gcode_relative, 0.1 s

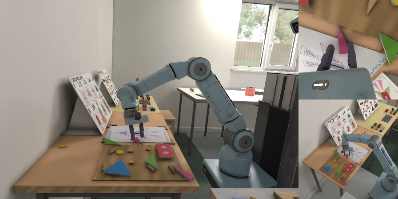R 573 65 25, -18 29 -94, 85 52 0, 37. Base. Camera 571 870 349, -7 -98 -19, -100 6 6

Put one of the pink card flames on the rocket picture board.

G91 G1 X0.4 Y-0.7 Z-4.3
